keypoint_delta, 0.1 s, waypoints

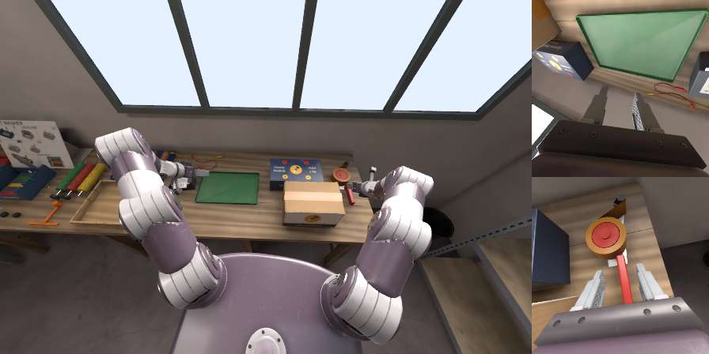R 482 793 540, 4 78 63, 100 0 -6, 56. L -310 678 538, 47 74 49, -88 32 36, 44. Base. Head 8 53. Camera 905, 0 80 60, 100 0 0

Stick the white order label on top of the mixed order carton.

R495432491501502499501501499 L452530484506500499501472534 B500500500 E499500
